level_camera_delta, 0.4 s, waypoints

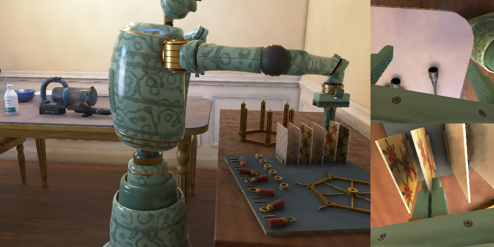R 510 306 1154, 0 100 0, -100 0 -8, 1. L 81 194 1824, 1 100 0, -28 0 -96, 110. Base. Camera 435, 0 25 97, 100 -1 0

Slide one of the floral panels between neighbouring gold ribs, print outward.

R487349515500483500499 L500500500 B500500500
